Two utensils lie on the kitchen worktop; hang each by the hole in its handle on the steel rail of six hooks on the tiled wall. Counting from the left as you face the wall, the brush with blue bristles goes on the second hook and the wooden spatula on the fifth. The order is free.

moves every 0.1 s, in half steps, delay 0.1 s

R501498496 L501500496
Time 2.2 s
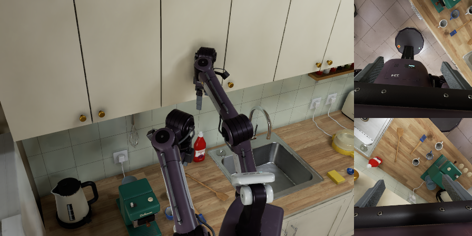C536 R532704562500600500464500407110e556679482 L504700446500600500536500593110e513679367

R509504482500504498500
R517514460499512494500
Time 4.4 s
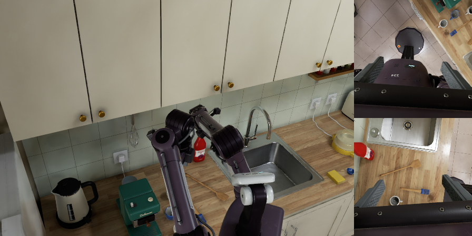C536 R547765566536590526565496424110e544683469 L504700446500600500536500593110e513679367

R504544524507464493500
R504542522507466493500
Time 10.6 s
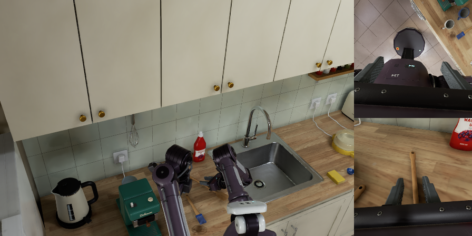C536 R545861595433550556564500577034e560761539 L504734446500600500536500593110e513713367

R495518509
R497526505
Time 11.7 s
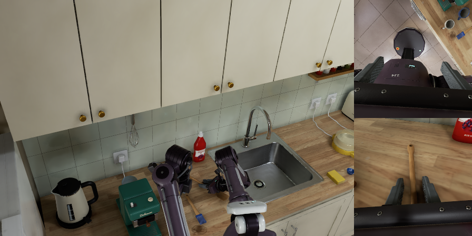C536 R544868597433550556564500577034e563766541 L504734446500600500536500593110e513713367

hold
hold
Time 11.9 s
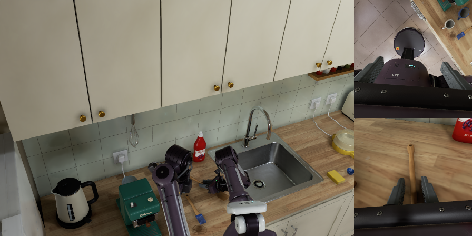C536 R544868597433550556564500577016e563766541 L504734446500600500536500593110e513713367

hold
hold
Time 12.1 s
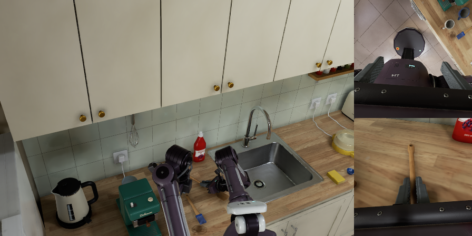C536 R544868597434550556564500577010e563766541 L504734446500600500536500593110e513713367

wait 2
R499472496500502500500
R499444494502504500500
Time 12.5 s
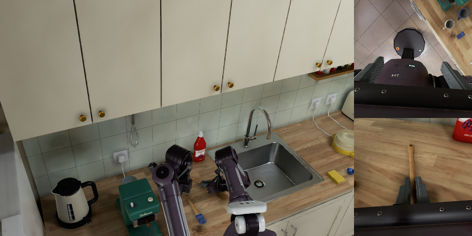C536 R544868597434550556564500577010e562765540 L504734446500600500536500593110e513713367

R496418491504506499500
R498402486504508501500e484422464
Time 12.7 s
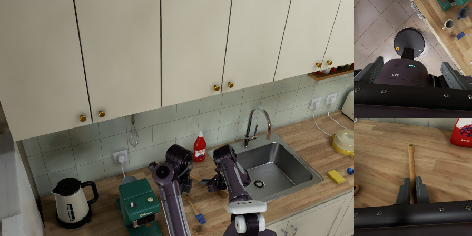C536 R544861596435550557566499575010e557758537 L504734447500600500536500593110e513713367

R495396485507508505500e499416460
R498396486509508506500e510418456
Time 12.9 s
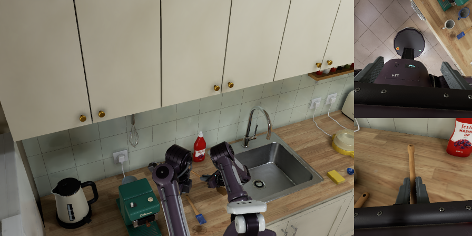C536 R543849595437548560568498573010e557749532 L504734446500600500536500593110e513713367

R498398486509508506500e503426451
R495398485510508508500e489436447
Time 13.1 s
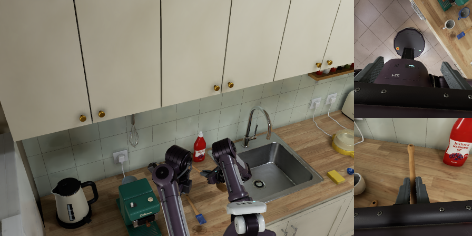C536 R542838593437545564571498571010e558740527 L504734446500600500536500593110e513713367

R493398483512508508500e482444442
R493398483512508508500
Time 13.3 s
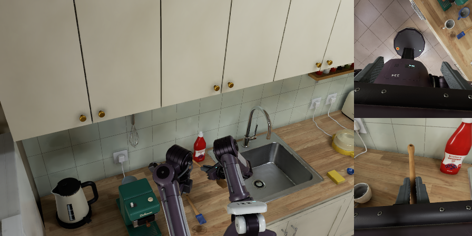C536 R542827592438540567573497568010e555733520 L505734447500600500536500593110e513713367

R495396483514506510500
R495396483514506512500
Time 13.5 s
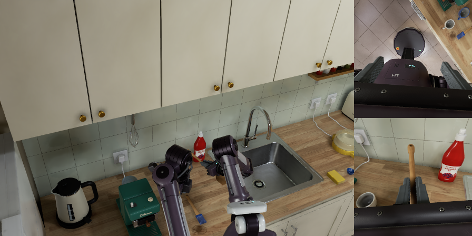C536 R541816590439535571575496566010e553728513 L504734446500600500536500593110e513713367

R497396482516508511500
R495394483516506511500e489462427
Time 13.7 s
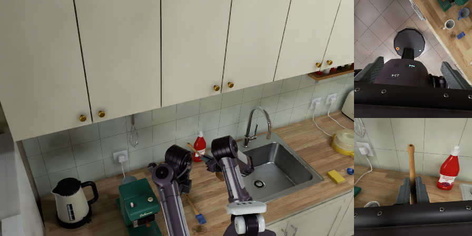C536 R540804589440529574577496564010e552723505 L504734446500600500536500593110e513713367

R495396481518506511500e493466426
R497396480518506511500e491472424
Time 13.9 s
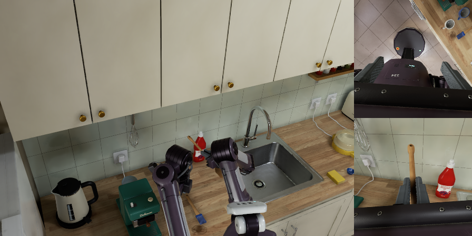C536 R540793587440521577578495562010e551719496 L504734446500600500536500593110e513713367

R497394482520504511500e485482427
R497394482520504511500e476492433
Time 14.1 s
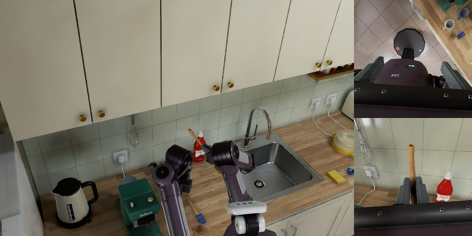C536 R539782585442513580580494560010e550717488 L504734446500600500536500593110e513713367

R497394482522504510500
R497396484524502510500
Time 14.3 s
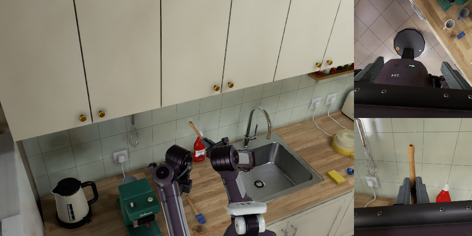C536 R539770583442505582581493558010e547716480 L504734446500600500536500593110e513713367

R500406486522500508500
R502420489519498507500
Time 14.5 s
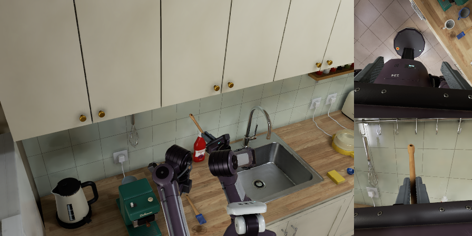C536 R538759582443496582582490557010e547715475 L504734446500600500536500593110e513713367

R505438493517496505500e516492487
R503456495513496504500e518492497
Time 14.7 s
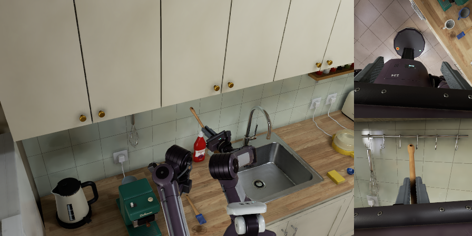C536 R538751581442489581582488557010e549715474 L504734446500600500536500593110e513713367

R503478495507498503500
R501492496
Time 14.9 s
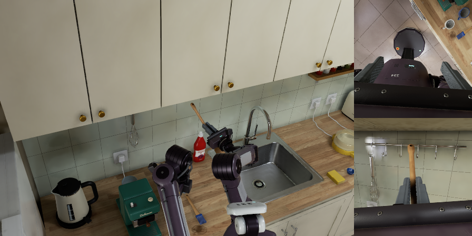C536 R539747581441485580581487557010e550714474 L504734446500600500536500593110e513713367

hold
hold
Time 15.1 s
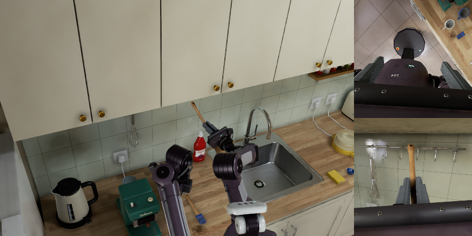C536 R539747581441485580581487557010e550714474 L504734447500600500536500593110e513713367

hold
hold
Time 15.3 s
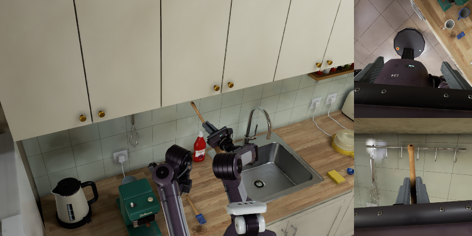C536 R538747581441485580581487557010e550714473 L504734446500600500536500593110e513713367

R505498517497506496500
R509496539493510493500
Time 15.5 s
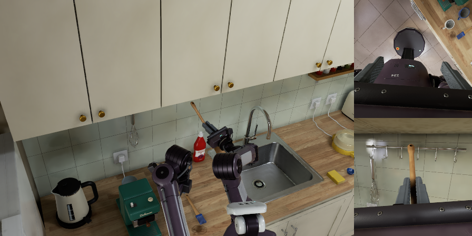C536 R539747582442485580581487557010e548715473 L504734446500600500536500593110e513713367

R512494555488516490500e438530503
R515494564483520487500e428538505
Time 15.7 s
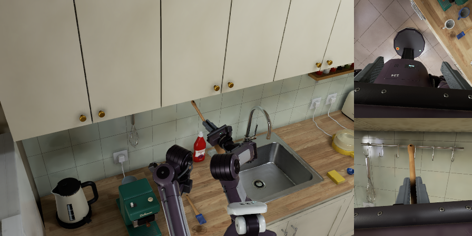C536 R540747587445490583583486554010e543717474 L504734446500600500536500593110e513713367

R512492569483522487500e445532510
R513490571486520488500
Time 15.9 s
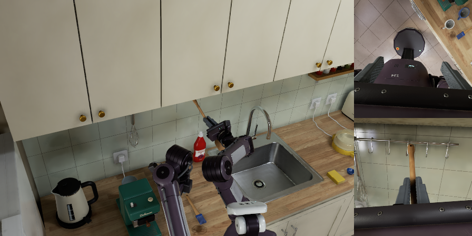C536 R541746595451498587586485549010e537720475 L504734446500600500536500593110e513713367

R508490570488516492500
R502492567489514494500
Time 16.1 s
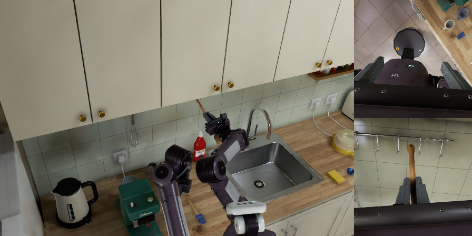C536 R541746603457505590589484544010e535722479 L504734446500600500536500593110e513713367

R491490554491508495500
R487488541495502497500
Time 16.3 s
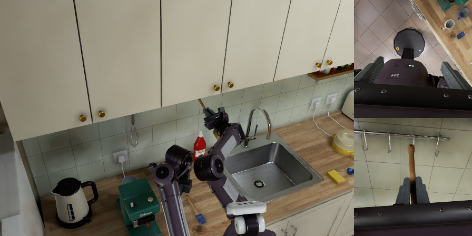C536 R541745611461510591590484541010e534724482 L504734447500600500536500593110e513713367

R488488526497500496500
R493490516498500498500
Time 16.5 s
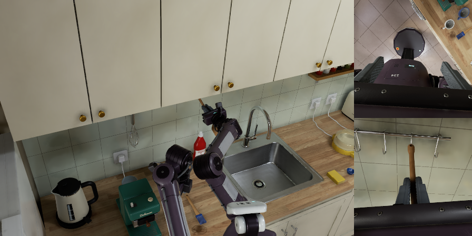C536 R539744615461511591590483541010e534724485 L504734447500600500536500593110e513713367

R499496506496502499500
R502502500493500497500
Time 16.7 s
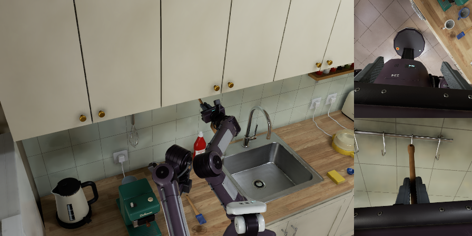C536 R538744617461513591590483541010e534724485 L504734446500600500536500593110e513713367

R501502496495500497500
hold
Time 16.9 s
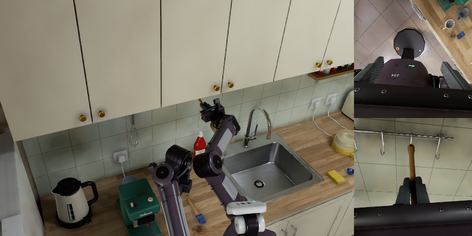C536 R538744617461516591590483541010e534724486 L504734446500600500536500593110e513713367

hold
hold
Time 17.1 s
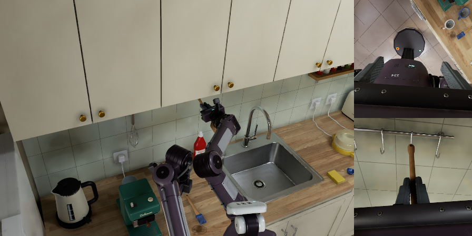C536 R538744617462516591590483541010e534724486 L504734446500600500536500593110e513713367

hold
R503498493498500500500
R503500493498500498500
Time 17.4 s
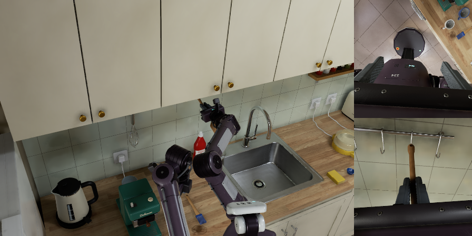C536 R538744617462517591590483541010e534724485 L504734446500600500536500593110e513713367

hold
R501500496498500498500
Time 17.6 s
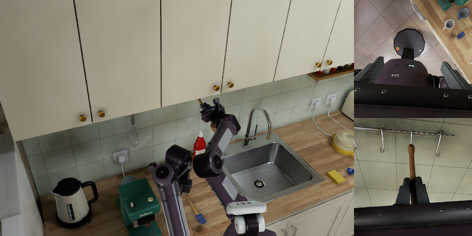C536 R538745617462517591590483541010e534724485 L504734446500600500536500593110e513713367

R501502496
R502502498498500498500
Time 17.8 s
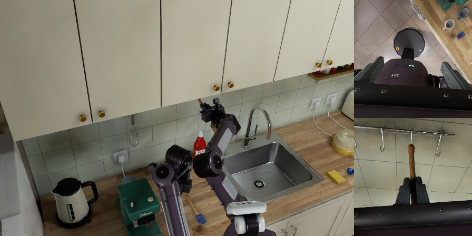C536 R538745617462519591589483541010e534724485 L504734446500600500536500593110e513713367

R502502498495500497500
R502502498495500497500
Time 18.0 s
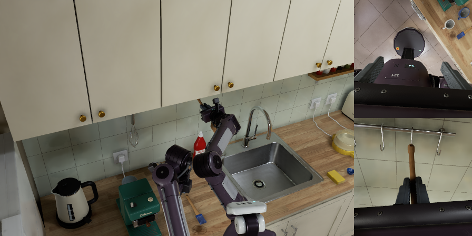C536 R538746617462521590589483541010e534724486 L504734446500600500536500593110e513713367

R501502496496500499500e507498503
R503502495496500499500
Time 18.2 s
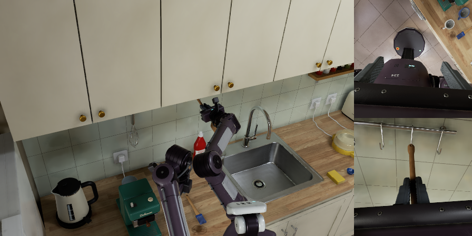C536 R538746617462523590589483542010e534724486 L504734446500600500536500593110e513713367

R503502495498500498500
hold
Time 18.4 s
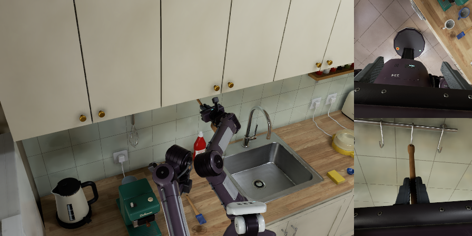C536 R538747617462524590589482542010e535724486 L504734446500600500536500593110e513713367

hold
hold
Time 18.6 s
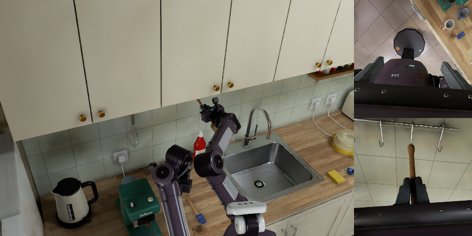C536 R538747617462524590589482542010e535724486 L504734446500600500536500593110e513713367

R500506498505500503500
R500516500512500508500
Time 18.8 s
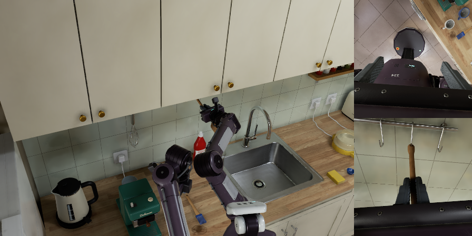C536 R538748617462523590589483542010e534724486 L504734446500600500536500593110e513713367

R498524502521500513500
R495528507527502516500
